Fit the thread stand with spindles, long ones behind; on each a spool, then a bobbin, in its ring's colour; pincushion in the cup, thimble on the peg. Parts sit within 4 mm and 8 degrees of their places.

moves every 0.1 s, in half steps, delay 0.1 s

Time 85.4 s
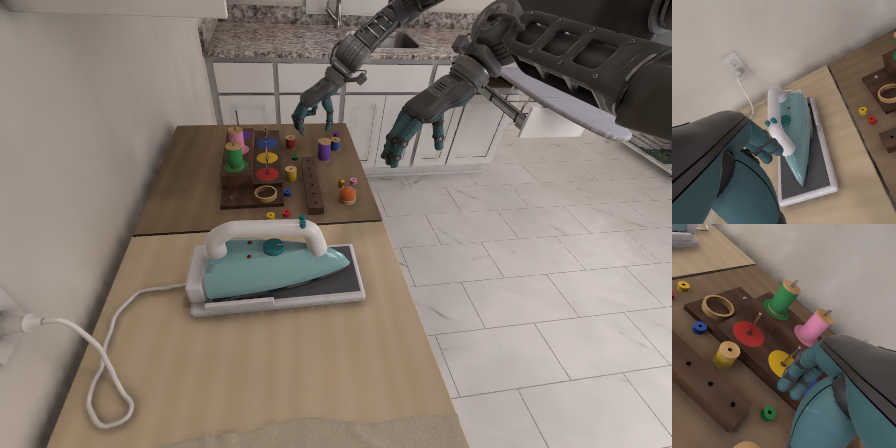C543 R496618479499600501406500466064t515507625i524586625m507586625r490540566e563547565 L543579389500600500591500543096t515512623i521394624m504394625r487393622e602527316

R517516506
R508510502
R503506502
hold
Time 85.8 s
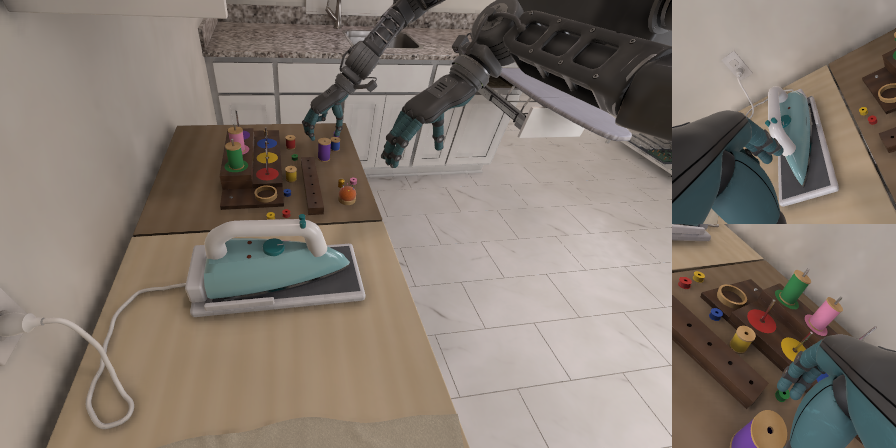C543 R500622480499600500406499465064t515507625i524586625m507586625r490540566e565547566 L543579389500600500590500543096t515512623i521394624m504394625r487393622e602527316

R500500500
hold
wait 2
R499508502t500511500i500488500m500488500
R501514503500502500500
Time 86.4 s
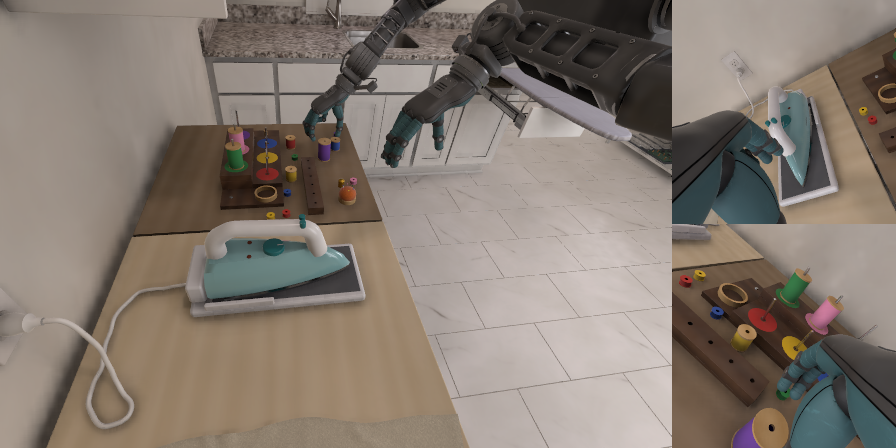C543 R500622481499600500406500465059t515510625i524584626m507584625r490540566e565547566 L543579389500600500591500543096t515512623i521394624m504394625r487393622e602527316

R501522503t500511500i500488500m500488500
R502526501t500509500m500495500
R500524500t500503500i500495500m500495500
R500520500t500503500
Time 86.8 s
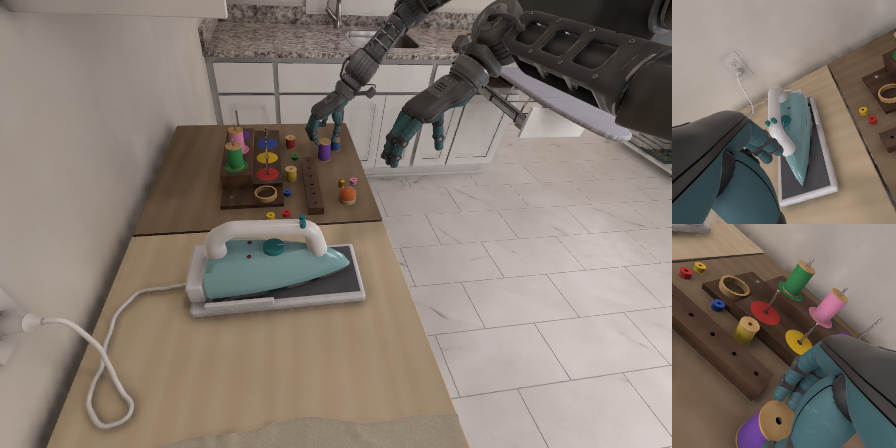C543 R500627481499600500406500466036t515521625i524572626m507572625r490540566e567551565 L543579389500600500590500543096t515512623i521394624m504394625r487393622e602527316

Rt500504499m500498500
Rt501516496i499494498m499495498r500500498
R500502500t502524493i498490497m499491497r500500497
Rt502519495i499491498m499492497
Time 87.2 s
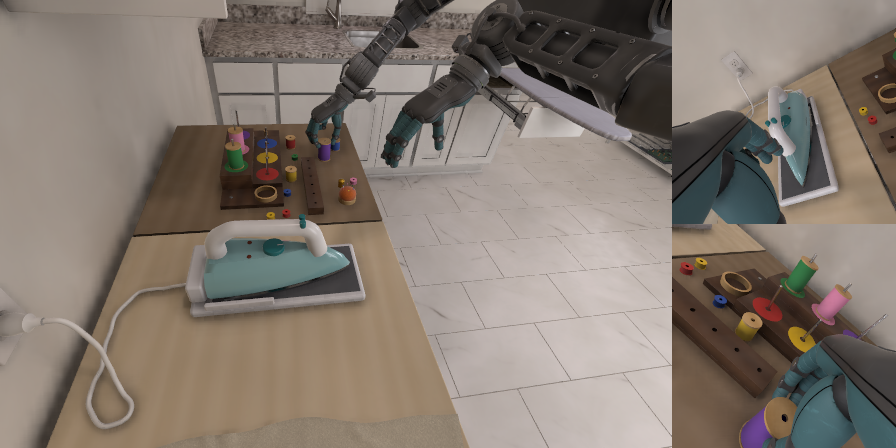C543 R500628481499600500406500466032t515524624i524570625m506571625r490540564e567552564 L543579389500600500591500543096t515512623i521394624m504394625r487393622e602527316

Ri499490498m500491497r500500497
R497498501t501516496i499491498r500500497
R493490500t501515496m500492498
R481478500i499492498r500500497
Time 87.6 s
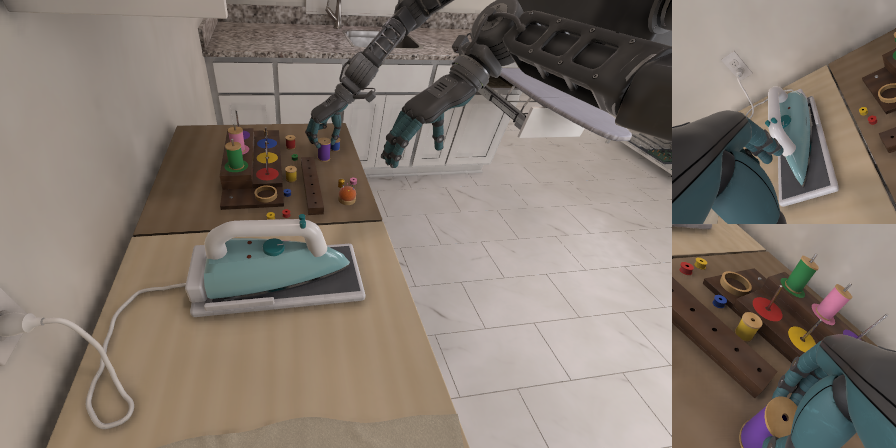C543 R499628481499600501406500466032t515524624i524570625m506571625r490540561e567551564 L543579389500600500591500543096t515512623i521394624m504394625r487393622e602527316

R458460503t501514497i499493499m500493498
R437448504r500501497
R421442506t500513497
R415444505
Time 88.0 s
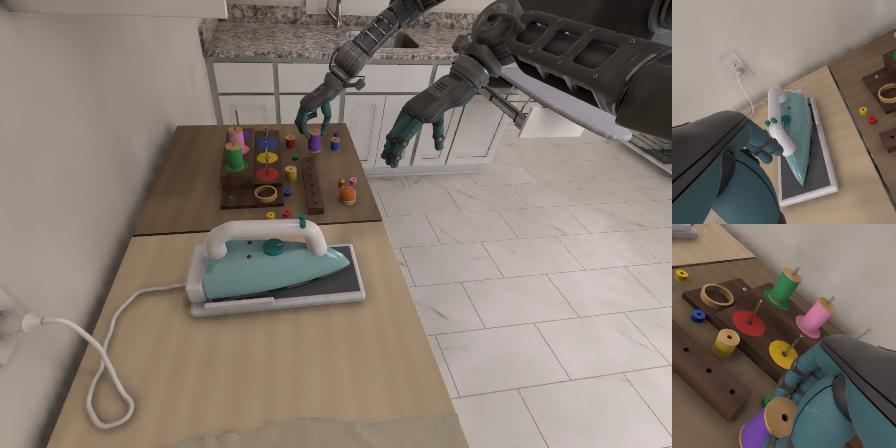C543 R487618482499600501406500466032t515523624i524570625m506571625r490541557e560547564 L543579389500600500590500543096t515512623i521394624m504394625r487393622e602527316

R414444504t500512498i499494499m500494499r500501499
R414446504
R413448506t501511498r500501499
R413450506t501510498i499495499m500495498r500501499
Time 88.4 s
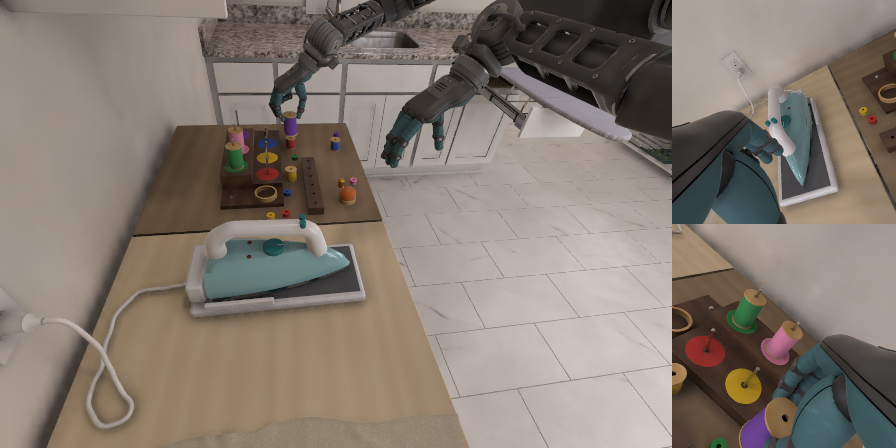C543 R469607483500600501406500466033t514523624i524570626m506571625r490542556e552547559 L543579389500600500590500543096t515512623i521394624m504394625r487393622e602527316

R411450505t501509498i499496499
R411452505t501508499m500496499
R408452505t500507499
R410454506t500509498
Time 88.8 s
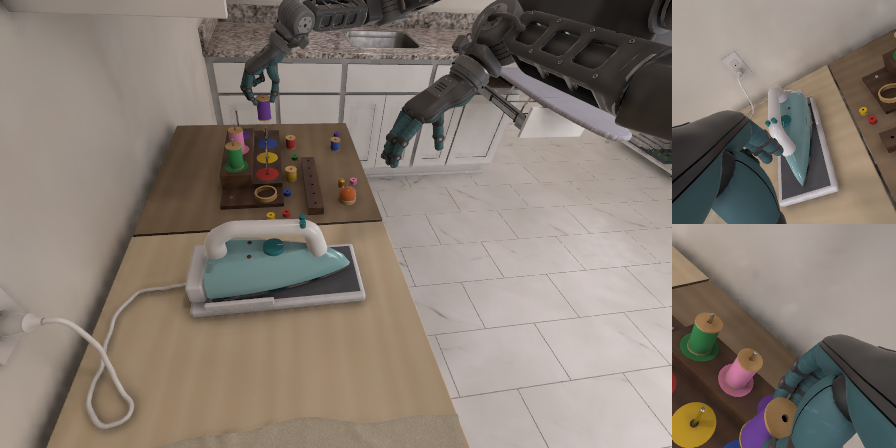C543 R450596485500600501406500466033t515522624i523570625m506571625r490543556e543550551 L543579389500600500590500543096t515512623i521394624m504394625r487393622e602527316

R415460505i500496499
R425470504
R450490502
R476508502m500495498
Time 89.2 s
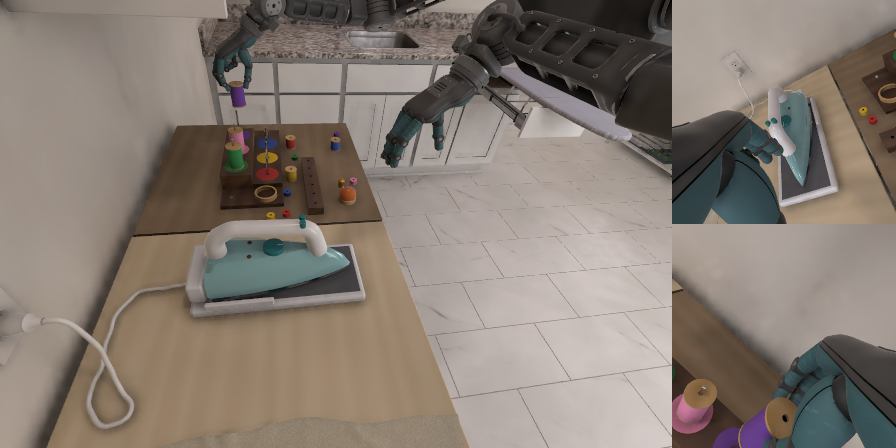C543 R434590486500600501406500467033t514523624i524570625m506571625r490543556e534551541 L543579389500600500590500543096t515512623i521394624m504394625r487393622e602527316

R495516501t501510498i499495499
R500512500
R500506500t501511498
R500502500500498500500t501512498m500494499
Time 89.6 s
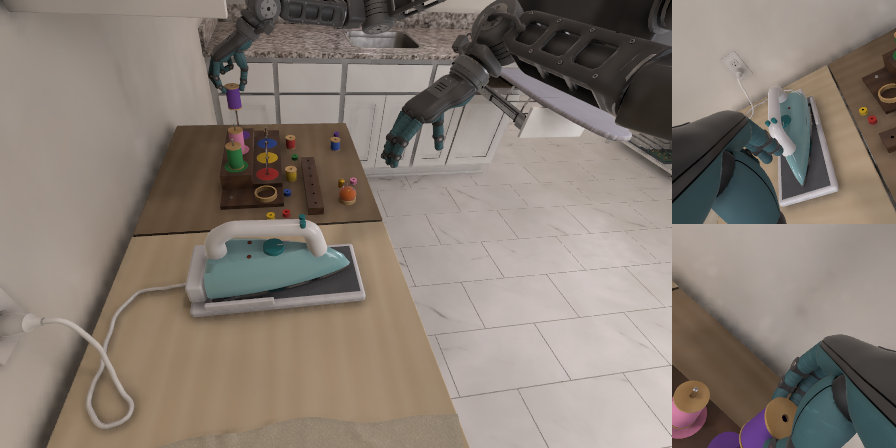C543 R434592486499600501406500467033t514523624i524570625m506571625r490543556e534552540 L543579389500600500591500543096t515512623i521394624m504394625r487393622e602527316

Ri499494499
R500500500500500500500m500494498
R500500500t501511498
Rt501509498i499495499m500495498
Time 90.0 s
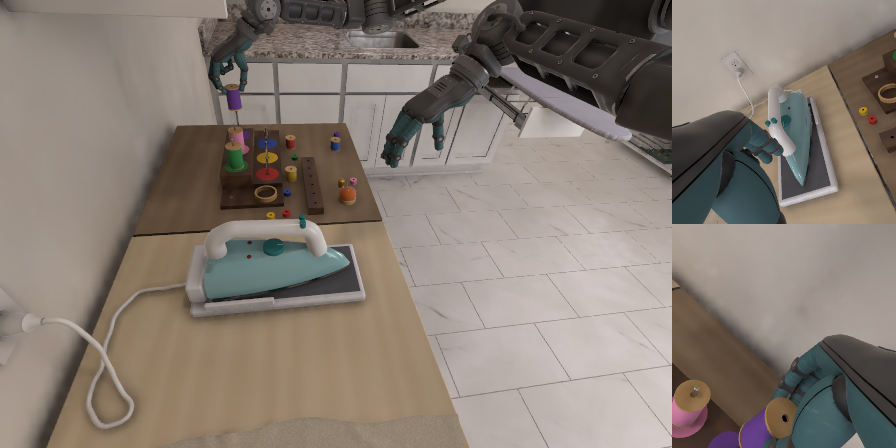C543 R434593486499600501406500466033t514523624i524570625m506571625r490543556e534552540 L543579389500600500590500543096t515512623i521394624m504394625r487393622e602527316

Ri499496499
Rt501508498m500496499
Rt501509498
R501502498t501511498m500495499
R504504498499500502500t501513498i500495499m500494498
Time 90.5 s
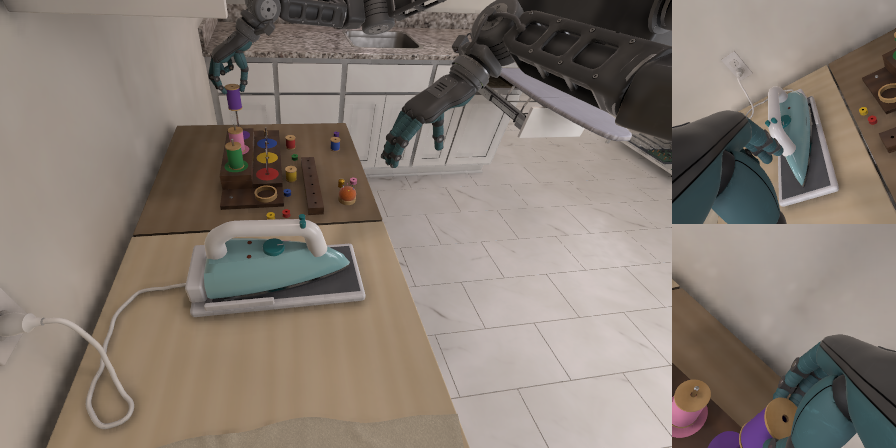C543 R434593486499600501406500466033t515522624i523570625m506571625r490543556e534552540 L543579389500600500590500543096t515512623i521394624m504394625r487393622e602527316

R504506498i500494499
R503504499
R500508500t501511498
R500512500t501510498i499495499m500495498
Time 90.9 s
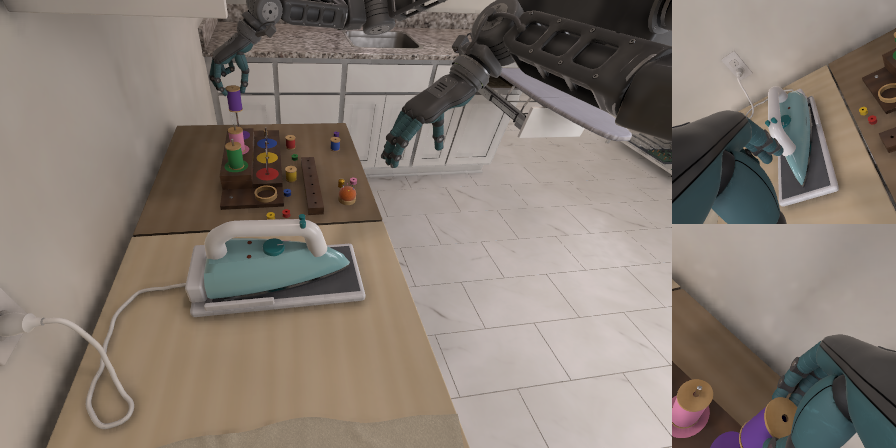C543 R434594486499600500406499466032t515523624i524570625m507571625r490543556e535552541 L543579389500600500590500543096t515512623i521394624m504394625r487393622e602527316

Rt501509498i499496499m500496499
Rt501508499
Ri499497499
R500500500i499496499
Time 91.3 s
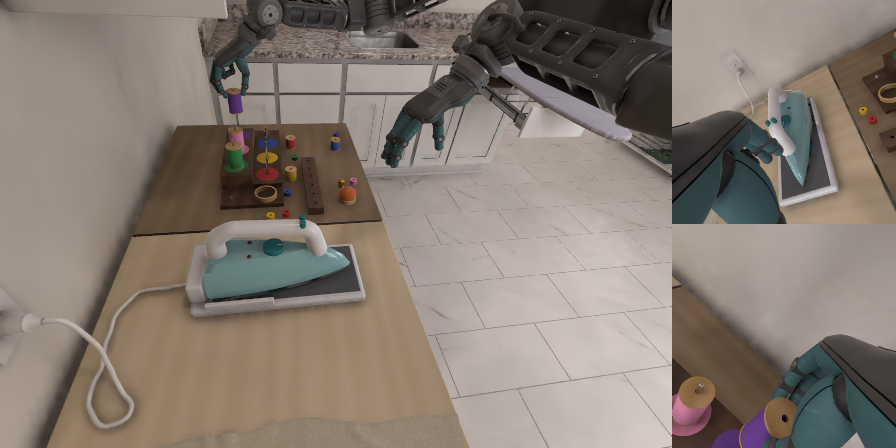C543 R434595486499600500406499466033t515522624i524570625m507571625r490543556e535553540 L543579389500600500590500543096t515512623i521394624m504394625r487393622e602527316

R500502500
R500512500
R500526500502500501500
R501542498
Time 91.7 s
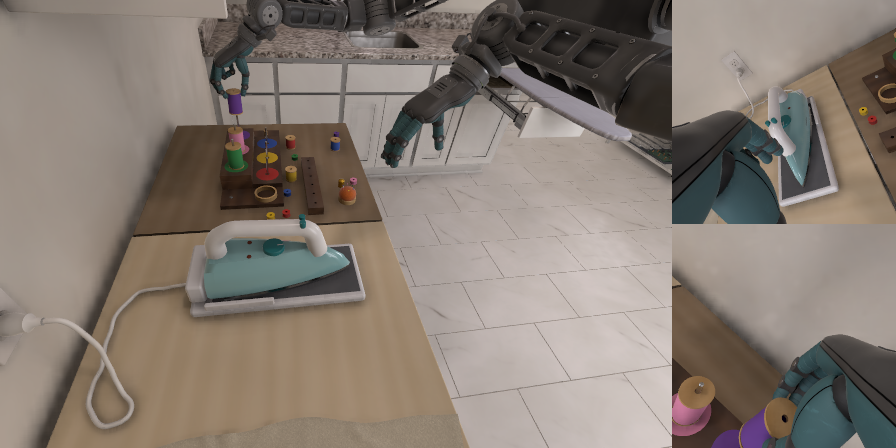C543 R434597486499600501406499466033t515522625i524570625m507571625r490543556e535554540 L543579389500600500591500543096t515512623i521394624m504394625r487393622e602527316

R501552498
R501558498
R500558500t500507499i500497500r500500501
R500548500
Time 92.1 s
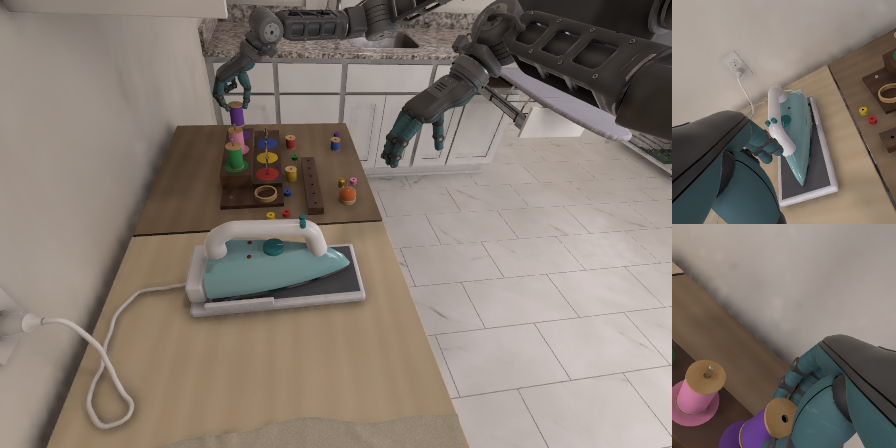C543 R434608486498600501406499466033t515522625i524570625m507571625r490543556e536557538 L543579389500600500590500543096t515512623i521394624m504394625r487393622e602527316

R500534500
R500518500m500497499r500500501
Rt501506499
R500502500t501505499i499498499r500499501
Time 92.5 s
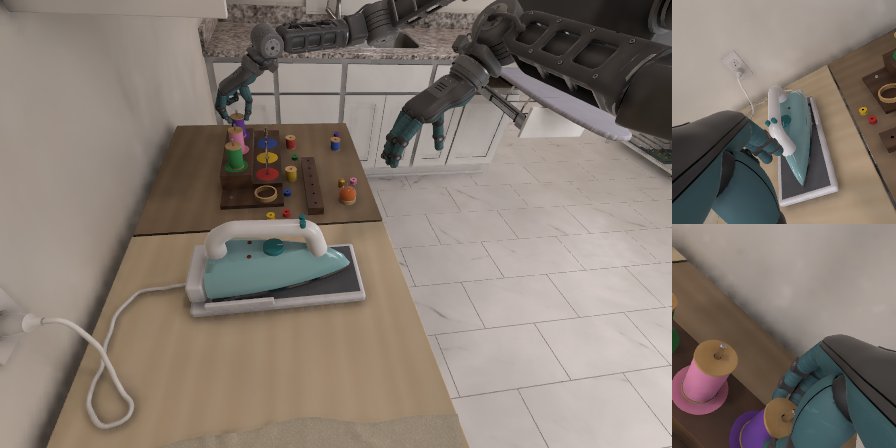C543 R434614486498600501406499466033t514522625i524570626m507571625r490543557e537559537 L543579389500600500591500543096t515512623i521394624m504394625r487393622e602527316

Rr500499502
hold
Rt501508498i500496499m500496499
Rt501510498i500495499m500495499r500501499
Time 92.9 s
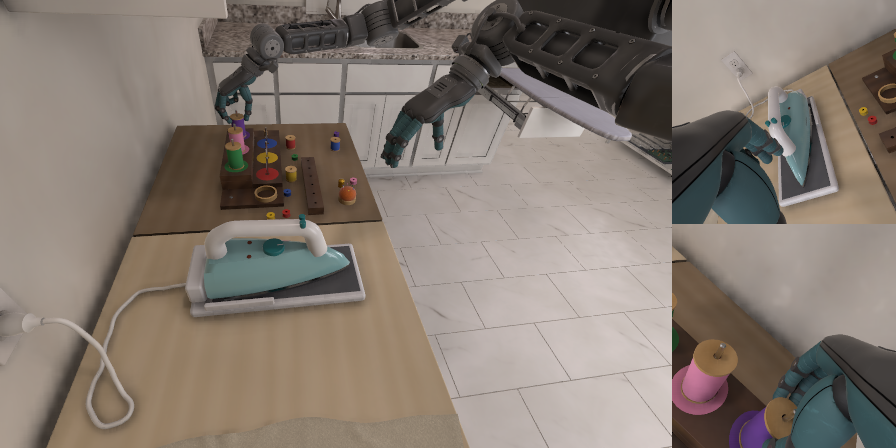C543 R434614485498600501406499466034t515522625i524570625m507571625r490542559e537559537 L543579389500600500591500543096t515512623i521394624m504394625r487393622e602527316

Rt500508499i500496500m500496499
Rt500502500i499499500m500499500r500500499
Rt500498500i499502500m500501500r500499501
Rt500496500i500504500m500504500
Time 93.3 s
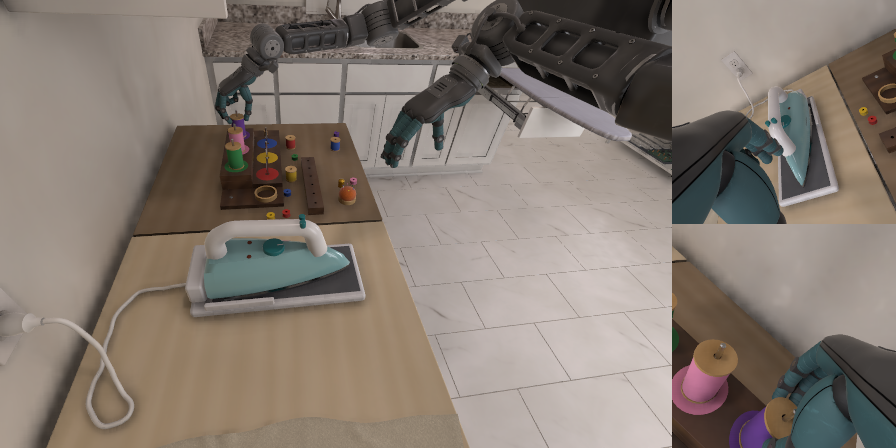C543 R434614485498600501406499466034t515522625i524570625m507571625r490542558e537559537 L543579389500600500591500543096t515512623i521394624m504394625r487393622e602527316

R500500500t500494500i500506500m500506500
Rt500490500i500510500m500511500r500499504
R500494500t500493500m500508500r500499505
R500484500r500499505
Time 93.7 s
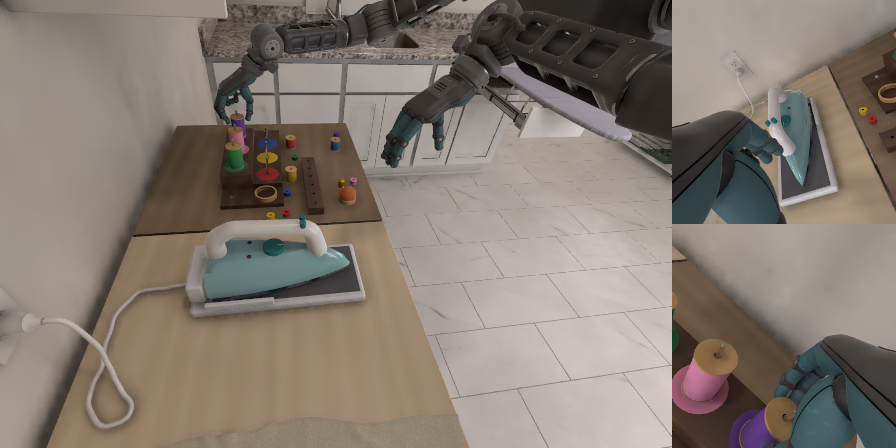C543 R434614485498600501406499466051t515514625i524579625m507580625r490541561e537559537 L543579389500600500590500543096t515512623i521394624m504394625r487393622e602527316

R502470501i500502500r500500504
R511452502r500500502
R527442505
R550452509r500500501
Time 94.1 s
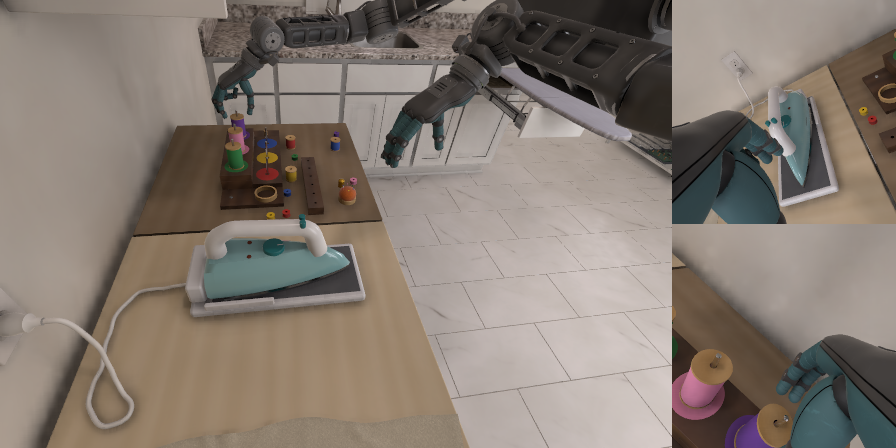C543 R436606486498600501406498466056t515511624i524582625m507583625r490541565e538556541 L543579389500600500591500543096t515512623i521394624m504394625r487393622e602527316

R572470513
R591492515499500497500e544462573
R597508517e549452574
R599520518
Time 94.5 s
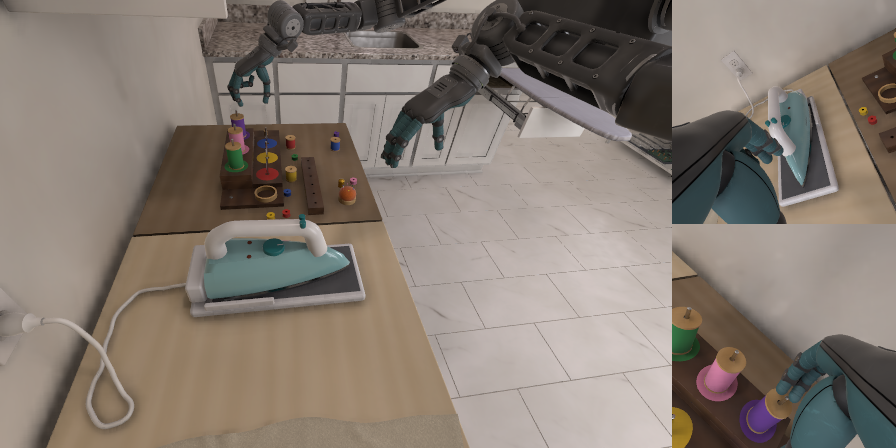C543 R452601488498600501406499466056t515511624i524582625m507583625r490541566e547548556 L543579389500600500591500543096t515512623i521394624m504394625r487393622e602527316

R600530516
R598536515
R596538516
R593542516e515424533
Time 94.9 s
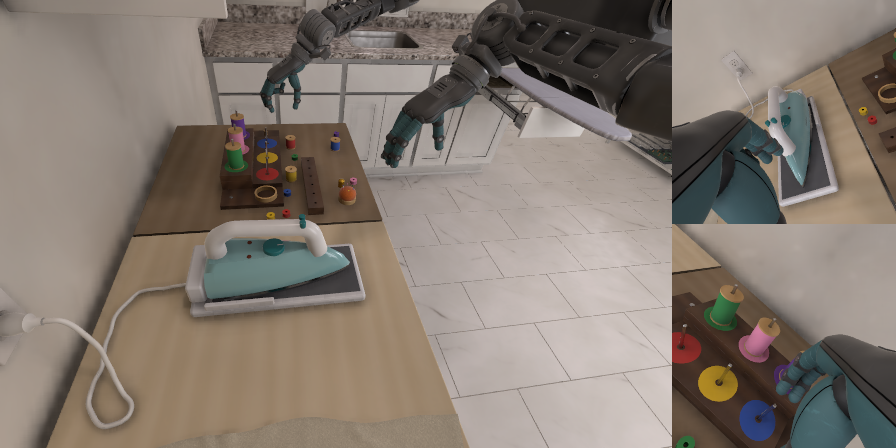C543 R473608491499600501406499466056t515511624i524582625m507583625r490541566e556536567 L543579389500600500591500543096t515512623i521394624m504394625r487393622e602527316

R593546516e487400518
R592550514e461388500
R590550510e458416489
R584550511e481464493
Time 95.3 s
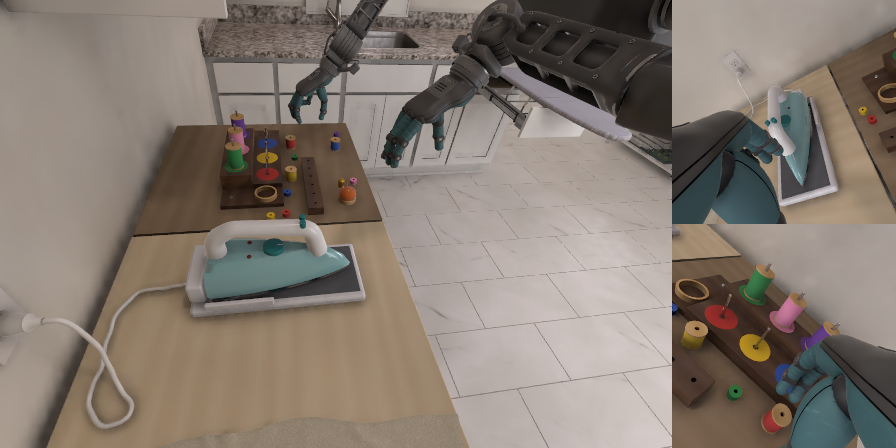C543 R492617494499600501406499465056t515511624i524582625m507583625r490541566e550516568 L543579389500600500590500543096t515512623i521394624m504394625r487393622e602527316

R577548511
R556538508
R535526505
R517516503
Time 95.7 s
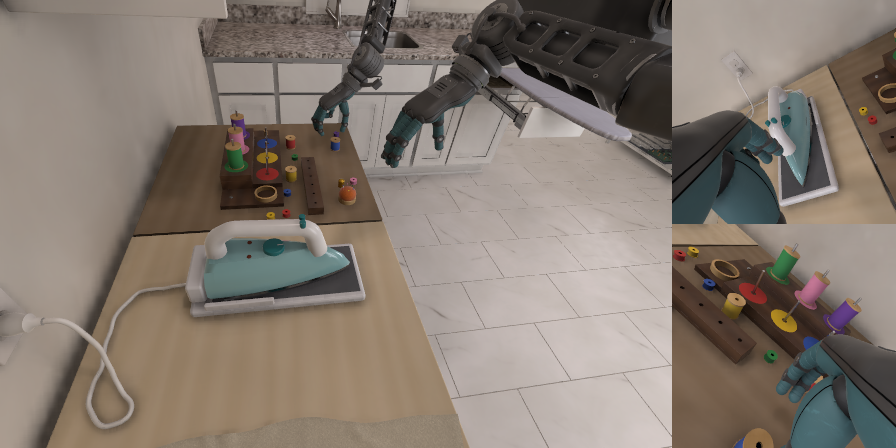C543 R507626495499600501406500465056t515511624i524582625m507583625r490541566e552518569 L543579389500600500590500543096t515512623i521394624m504394625r487393622e602527316

R508510502
R503506502
hold
hold
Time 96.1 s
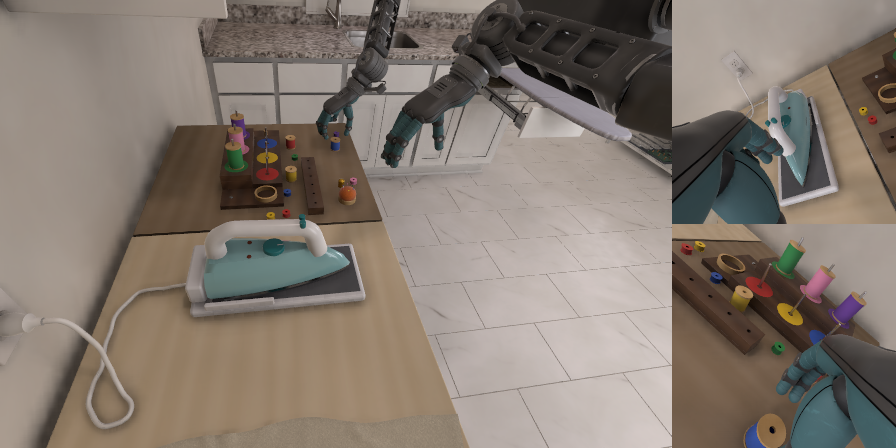C543 R509628496499600501406500465056t515511624i524582625m507583625r490541566e553520569 L543579389500600500590500543096t515512623i521394624m504394625r487393622e602527316

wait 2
R499506502t500507500i500493500m500493500
R500514504t500512500i500488500m500488500
R500522504t500512500i500488500m500488500
R499524502t500511500i500489500m500489500
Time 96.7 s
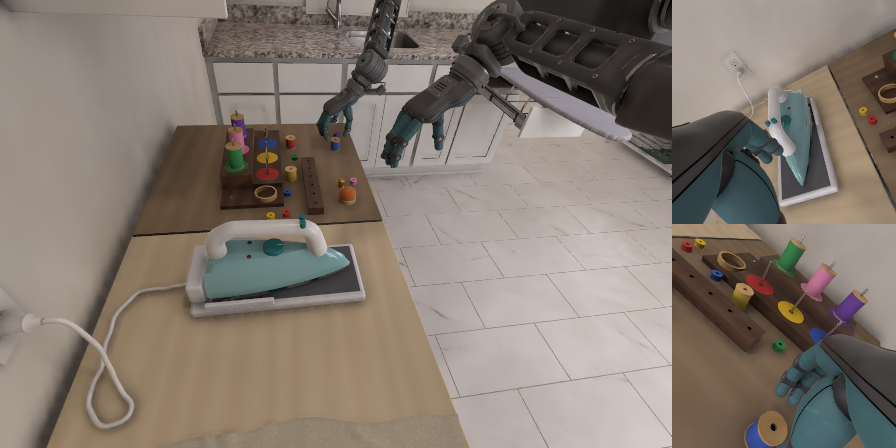C543 R509630496500600501406500465039t515519625i524573626m507574625r490541566e556524570 L543579389500600500591500543096t515512623i521394624m504394625r487393622e602527316

R500524500t500503500i500495500m500495500
R500520500t500503500i500497500m500496500
Rt501505498i500497499m499498499
Rt501515496i499493498m499494498r500500497
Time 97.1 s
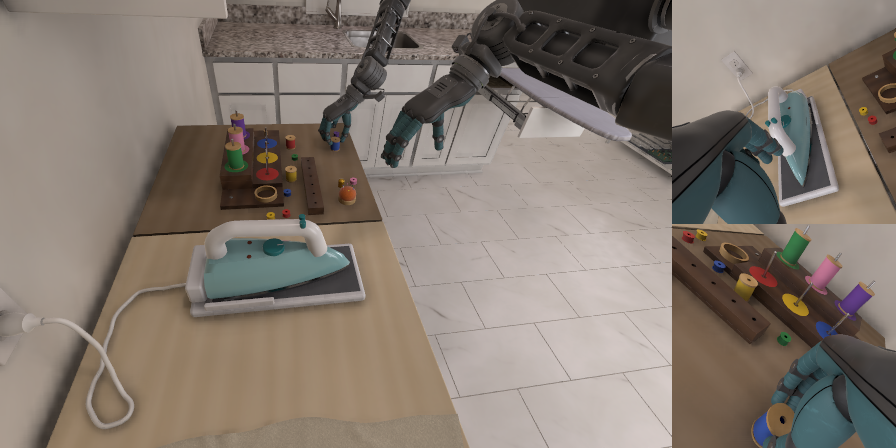C543 R508635496500600501406500465027t515525625i524566626m507567625r490541566e560530570 L543579389500600500590500543096t515512623i521394624m504394625r487393622e602527316

Rt502522493i498490497m499491496
Rt502519494r500500497
Rt502518495m500490497r500500497
Rt501517495m500491497r500500497
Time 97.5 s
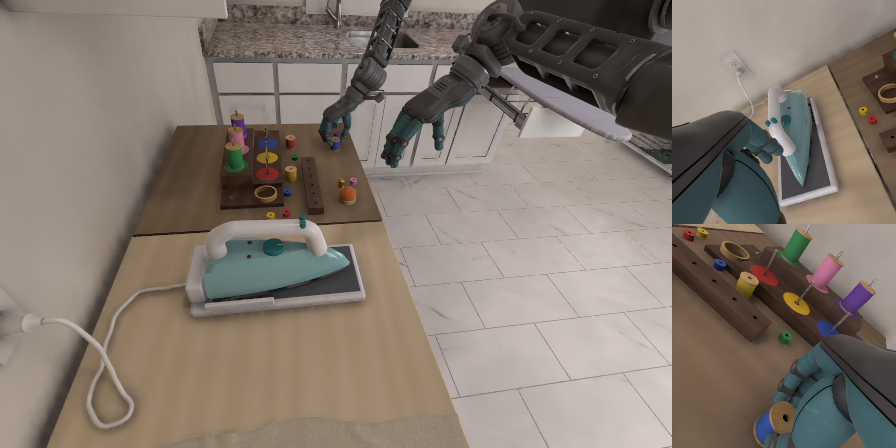C543 R508635496500600501406500465024t515527624i523565625m506567625r490541563e560530570 L543579389500600500591500543096t515512623i521394624m504394625r487393622e602527316

R491488499498496499500r500500497
R479476497498492499500t501516496i499491498r500500497
R453460493500482500500t501515496i500492498m500492497
R435452489501474498500t500514496r500501497
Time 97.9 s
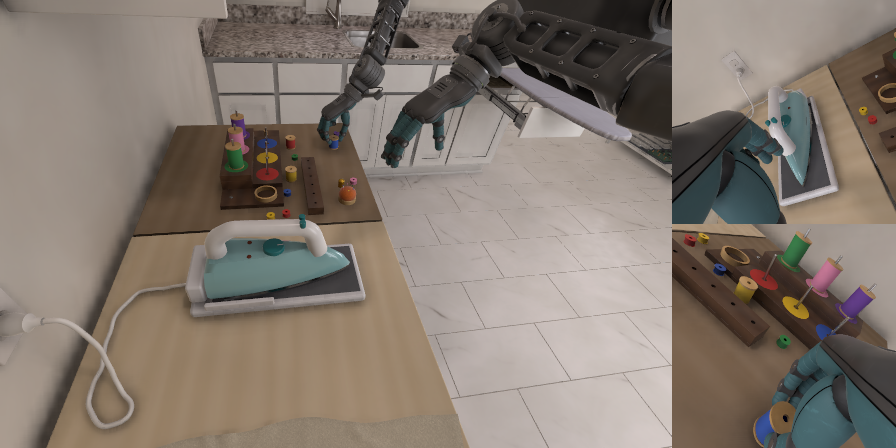C543 R505631496500600500408500461024t515527624i523565625m506566625r490541559e556524570 L543579389500600500591500543096t515512623i521394624m504394625r487393622e602527316

R423452489501472498500t500513497i499493498m500493498
R421456488500472500500i499494498
R424462487500472500500t501512497m500494498r500501499
R423464484500470500500t501512497i499495499
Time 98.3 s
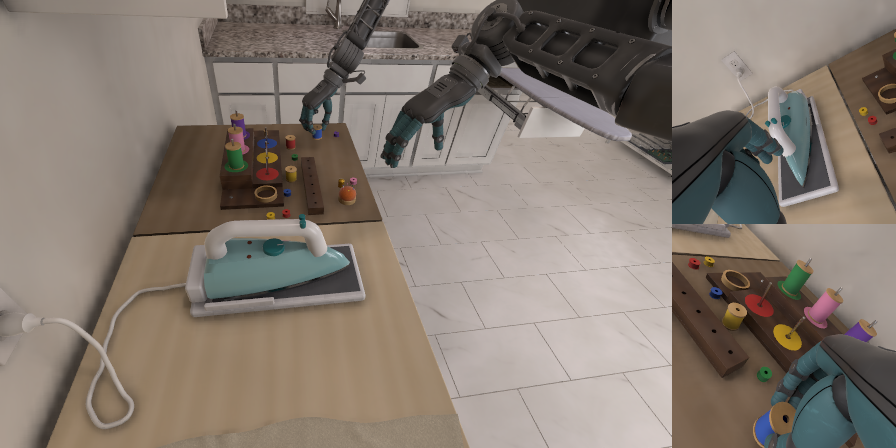C543 R489622494500600501417501444024t514526624i524565625m506566625r490542557e553524568 L543579389500600500590500543096t515512623i521394624m504394625r487393622e602527316

R420464485500470500500t501511497r500501499
R416464484499468502500
R412466484499466502500t501511498e479576464
R408472482499466502500
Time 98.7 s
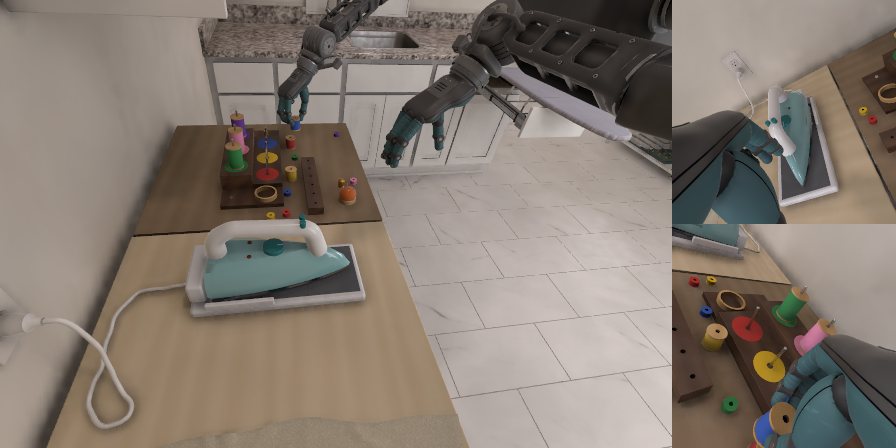C543 R471614491500600501431500427024t514526624i524565625m506566625r490543556e550536563 L543579389500600500590500543096t515512623i521394624m504394625r487393622e602527316

R413480482500468500500
R432492485500474500500m500495498
R457504490500482500500t501509498i499496499
R480512498m500496499
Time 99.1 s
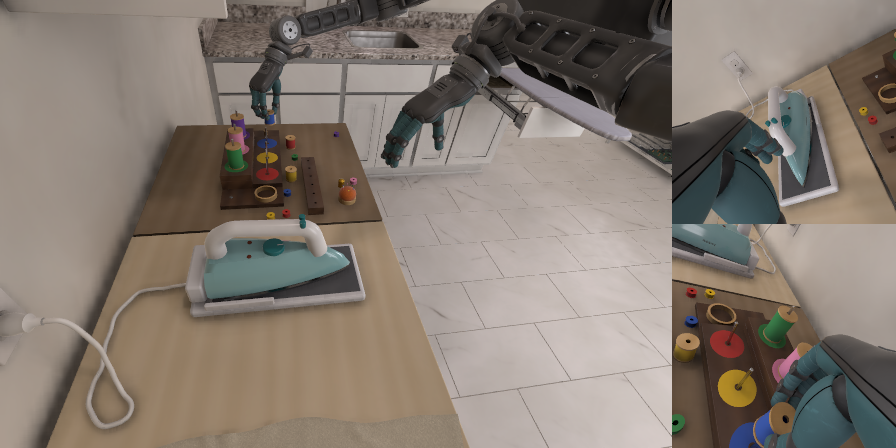C543 R455611488500600500447500415025t514526624i524565625m506567625r490543556e542549551 L543579389500600500590500543096t515512623i521394624m504394625r487393622e602527316

R493510500501496503500t501508498
R497506501i500497499
Rt501507498
Rt501508498
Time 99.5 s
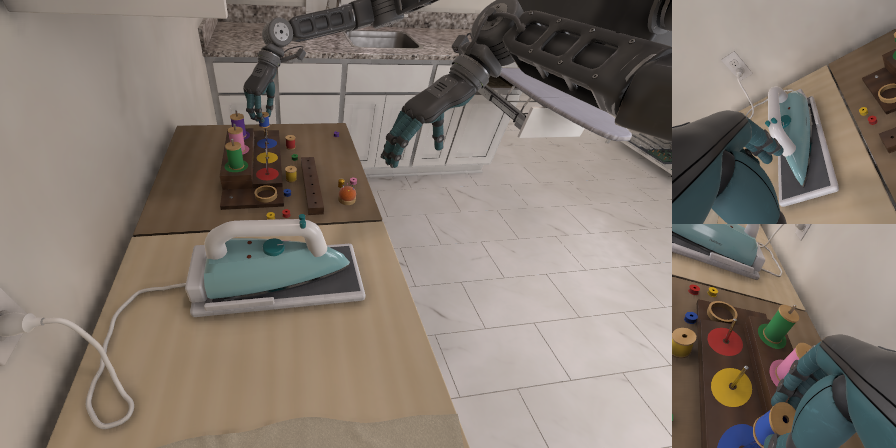C543 R453613488499600500450500413025t514526624i524565625m507567625r490543556e541550550 L543579389500600500591500543096t515512623i521394624m504394625r487393622e602527316

Rt501509498i499496499m500495498
Rt501511498i499495499m500494498
Rt501512497i499494498
hold
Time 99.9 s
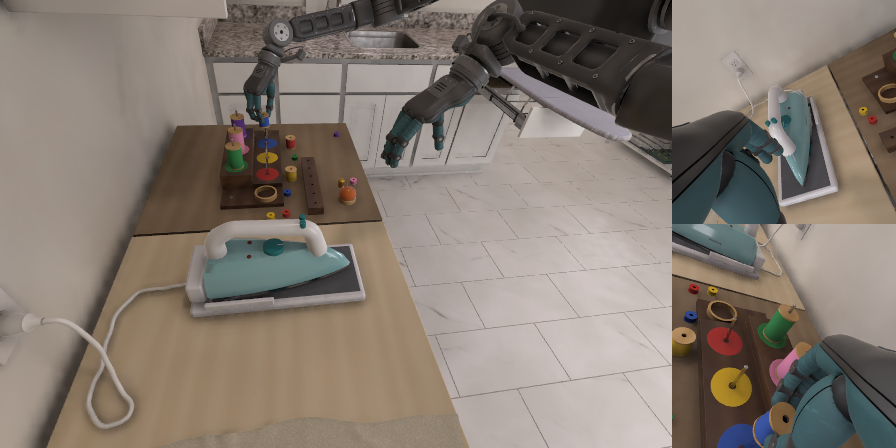C543 R453613488499600500450500413025t515526624i524565625m507567625r490543556e542550550 L543579389500600500591500543096t515512623i521394624m504394625r487393622e602527316

hold
R501502503i499495499
R502506504501500503500
R504506505
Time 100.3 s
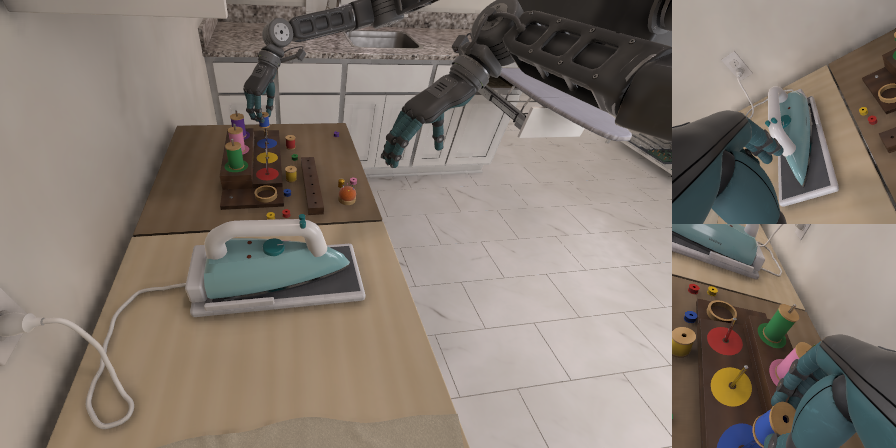C543 R453613488499600500450500413024t515527624i524565625m507567625r490543556e542550550 L543579389500600500590500543096t515512623i521394624m504394625r487393622e602527316

R504506505500500504500
hold
R502506501
R499508497
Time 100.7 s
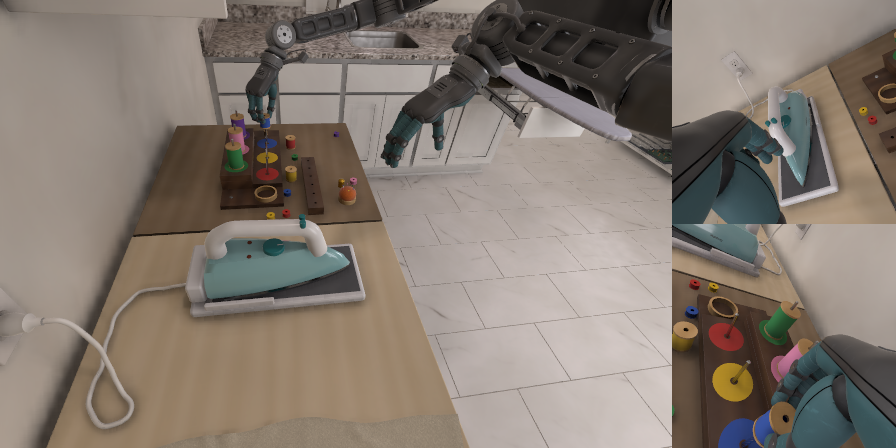C543 R454614489497600501450499413024t515527624i524565625m507567625r490543556e543550551 L543579389500600500591500543096t515512623i521394624m504394625r487393622e602527316

R501512498t501510498
R500508500
hold
hold
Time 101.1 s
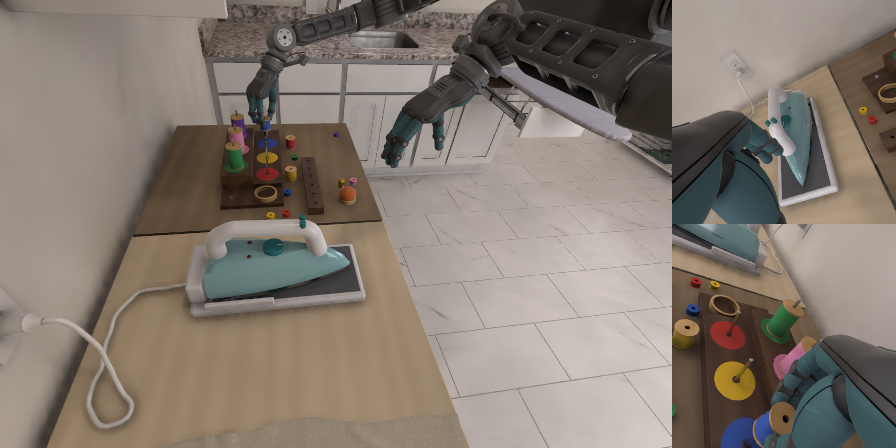C543 R454616489497600500450499413025t515526624i524565625m507567625r490543556e543550551 L543579389500600500590500543096t515512623i521394624m504394625r487393622e602527316

hold
R500514500t501510498i499496499
R500528500
R503542499
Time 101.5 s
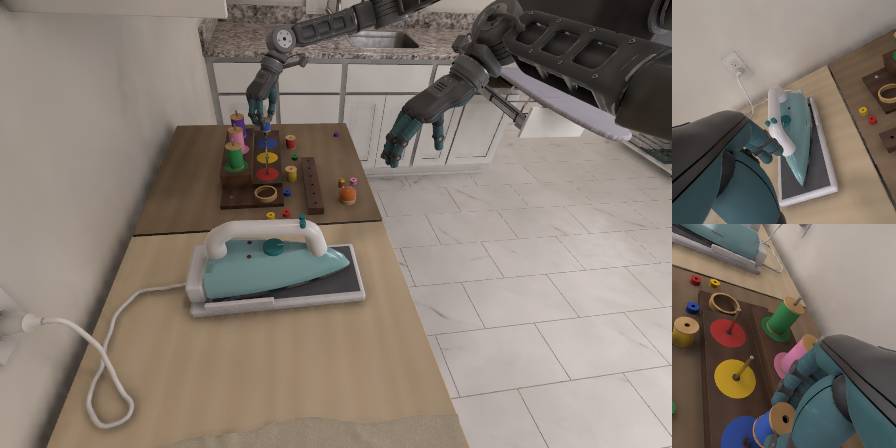C543 R454619489497600500450499413025t515526624i523565625m507566625r490543556e543552550 L543579389500600500591500543096t515512623i521394624m504394625r487393622e602527316

R503548499
R500544500t501509498
R500534500m499495498
R500518500
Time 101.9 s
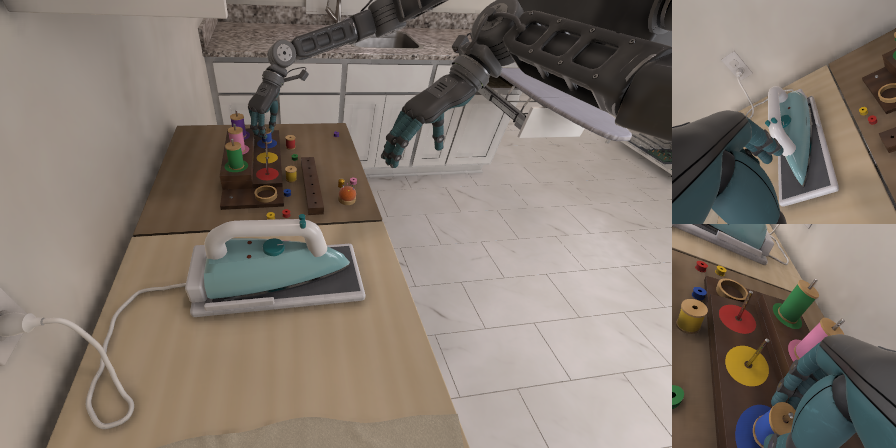C543 R454627489497600500450499413025t515526624i523565625m506566625r490543556e543556547 L543579389500600500590500543096t515512623i521394624m504394625r487393622e602527316

hold
R500502500
Rt501510498
Rt500508498m500496498
Rt500503500i500499500m500499500
R500500500t500499500i500501500m500501500
Rt500497500i500503500m500503500
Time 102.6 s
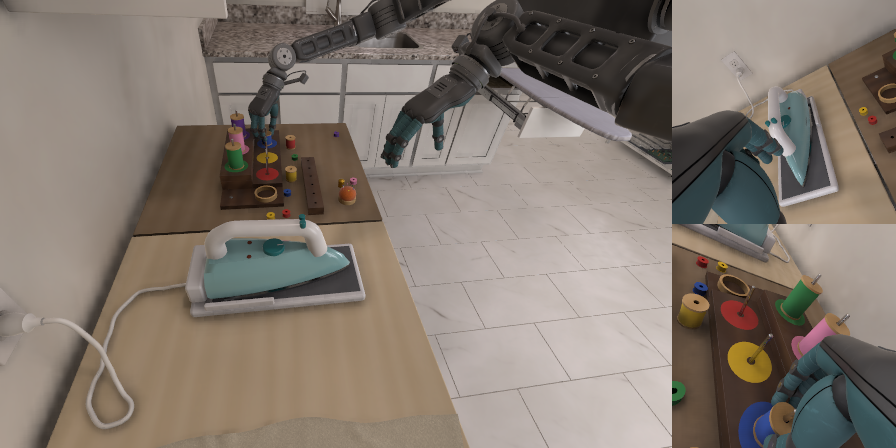C543 R454628489497600501450499413026t515525624i523566625m506567625r490543556e543556547 L543579389500600500591500543096t515512623i521394624m504394625r487393622e602527316

Rt500495500i500505500m500505500
Rt500485500i500517500m500515500r500498504
R500496500t500488500i500514500r500497506
R500486500500498500500m500509500r500498508
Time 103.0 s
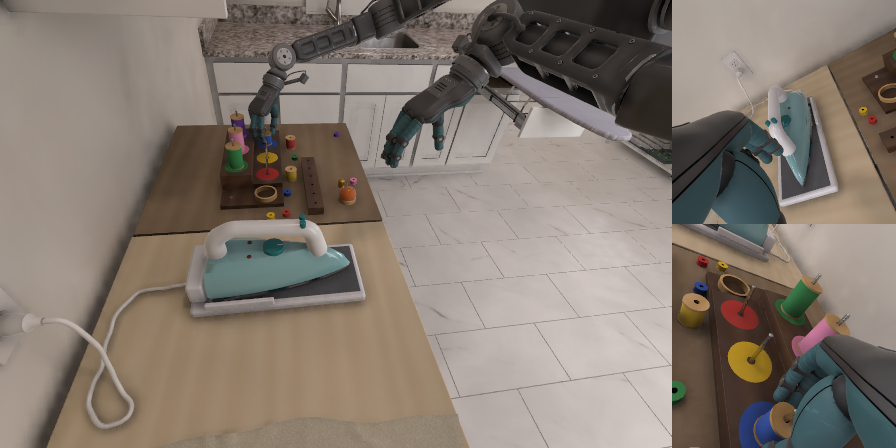C543 R454628489497600501450499413052t515513625i523580626m506580625r490541559e543556547 L543579389500600500590500543096t515512623i521394624m504394625r487393622e602527316

R503474502
R511456504501496498500r500500504
R522448511501492498500
R536464517501490498500
